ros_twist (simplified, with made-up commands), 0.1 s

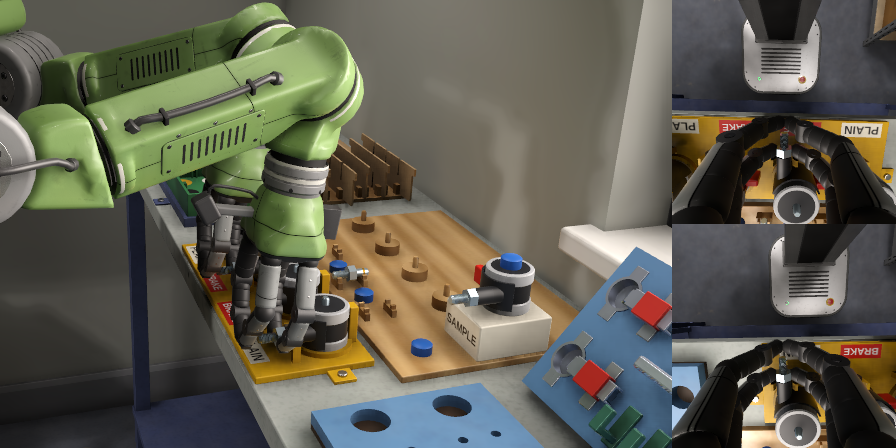R 288 -147 31, -17 0 -99, 0 100 0, 0, tips 18 -7 146, 18 6 146, -18 14 146, -18 -16 147. L 290 20 30, -18 0 -98, 0 100 0, 0, tips 18 7 146, 18 -7 146, -18 -14 147, -18 16 146. Base. Camera 60 -878 442, 35 86 -36, 93 -36 5

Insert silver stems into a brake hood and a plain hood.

right_twist: {linear: {x: -0.003, y: 0.003, z: -0.002}, angular: {x: 0.00, y: 0.00, z: 0.00}}
right_gripper: {position: 0.000}
right_thumb: {thumb_x: 0.000, thumb_y: -0.011, thumb_z: -0.001}
right_index: {index_x: 0.000, index_y: 0.016, index_z: 0.001}
right_middle: {middle_x: 0.000, middle_y: 0.000, middle_z: 0.000}
right_ring: {ring_x: 0.000, ring_y: 0.000, ring_z: 0.000}
left_twist: {linear: {x: 0.000, y: 0.000, z: 0.000}, angular: {x: 0.00, y: 0.00, z: 0.00}}
left_gripper: {position: 0.000}
left_thumb: {thumb_x: 0.000, thumb_y: 0.000, thumb_z: 0.000}
left_index: {index_x: 0.000, index_y: 0.000, index_z: 0.000}
left_middle: {middle_x: 0.000, middle_y: 0.000, middle_z: 0.000}
left_ring: {ring_x: 0.000, ring_y: 0.000, ring_z: 0.000}
cmd_vel: {linear: {x: 0.000, y: 0.000}, angular: {z: 0.00}}
